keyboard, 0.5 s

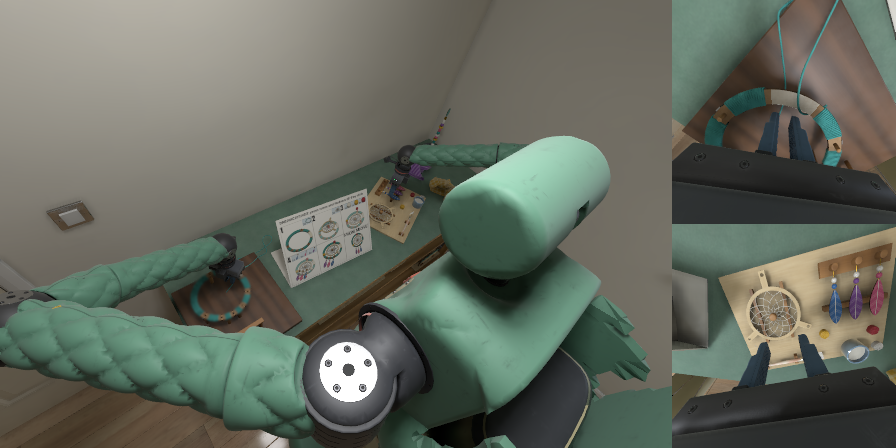R 432 960 1043, 0 100 -1, 48 1 88, 41. L -226 1042 553, 0 100 0, 96 0 -28, 15. Base. Camera 1130, 12 76 64, 99 -16 0

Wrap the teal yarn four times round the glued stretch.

L> a1 f46 w1 e1
